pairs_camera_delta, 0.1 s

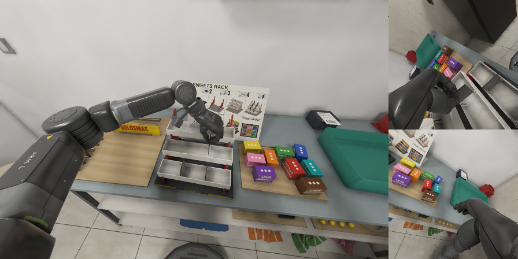R 491 208 244, 0 73 68, 38 -63 67, 96, tips 15 -12 123, 21 106 124, 4 106 125, -13 107 122, -28 104 102. L 63 41 560, 1 62 78, -95 -24 21, 0, tips 17 -41 123, 21 -55 123, 4 -53 121, -10 -40 66, -22 -39 60. Base. Camera 611, 0 -73 -68

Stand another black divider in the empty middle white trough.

R: position x=+0 y=+0 z=+0 thumb thumb_x=+0 thumb_y=+0 thumb_z=+0 index index_x=+0 index_y=+0 index_z=+0 middle middle_x=+0 middle_y=+0 middle_z=+0 ring ring_x=+0 ring_y=+0 ring_z=+0 little little_x=+0 little_y=+0 little_z=+0 | L: position x=+0 y=+3 z=+3 rotation rx=+0.0 ry=-0.3 rz=+0.6 grip=+1 thumb thumb_x=+2 thumb_y=-14 thumb_z=-6 index index_x=-1 index_y=+8 index_z=-3 middle middle_x=+1 middle_y=+6 middle_z=-3 ring ring_x=+0 ring_y=+0 ring_z=+0 little little_x=+0 little_y=+0 little_z=+0 | base forward=+0 left=+0 turn_left=+0.0
